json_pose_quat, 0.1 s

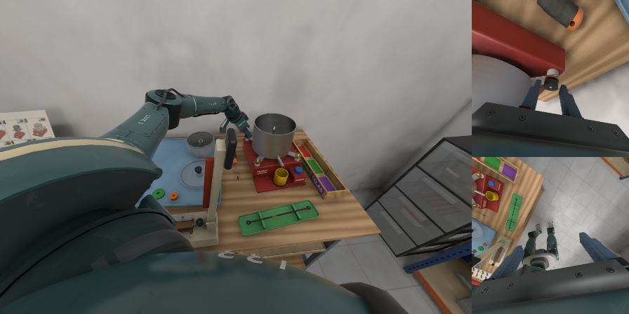R 370 -193 1387, 0 0 -100, 0 -100 0, 110. L 655 437 962, 48 -23 -85, 43 90 0, 36. Base. Head 39 43. Camera 94 53 1422, 57 47 -68, 63 -77 0
{"right": {"position": [0.370, -0.193, 1.387], "rotation": [0.000, -1.000, 0.000, 0.000], "gripper": 0.110}, "left": {"position": [0.655, 0.437, 0.962], "rotation": [0.270, 0.212, 0.937, -0.061], "gripper": 0.036}, "base": [0.000, 0.000, 0.000], "head": [0.687, 0.747]}

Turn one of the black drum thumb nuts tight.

{"left": {"position": [0.655, 0.436, 0.962], "rotation": [0.270, 0.204, 0.939, -0.059]}, "head": [0.688, 0.747]}
